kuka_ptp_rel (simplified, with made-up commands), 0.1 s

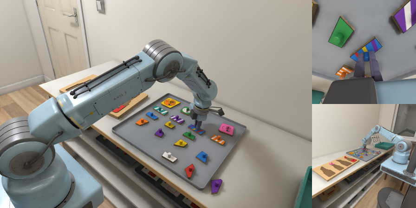R joints 17 64 10 70 -28 56 -164, 688 -129 27, -1 0 -100, 57 82 -1, 11. Torso joints 517. Base. Camera -11 -458 637, 64 54 -55, 66 -75 4

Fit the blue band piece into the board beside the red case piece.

PTP_REL {A1 -0.01, A2 -1.26, A3 0.04, A4 0.40, A5 -0.02, A6 0.99, A7 0.10}
GRIP(0.0)
